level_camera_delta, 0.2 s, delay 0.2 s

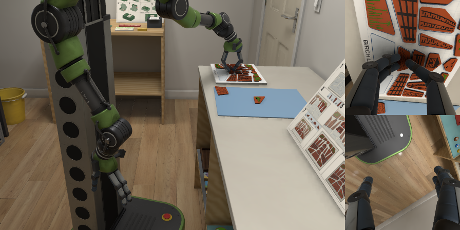R -198 696 857, 9 99 -12, 82 -14 -56, 126, tips 0 -75 146, 12 74 147, -12 74 147. L 297 494 1576, 1 100 0, 100 -1 0, 11, tips 0 15 145, 12 -13 146, -12 -13 146. Base. Camera 1347, 0 43 90, 100 -1 0

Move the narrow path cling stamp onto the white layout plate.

R500500500500500500500i500500500m500500500 L500504499500500500489t500496499i500503499m500504499 B500500500
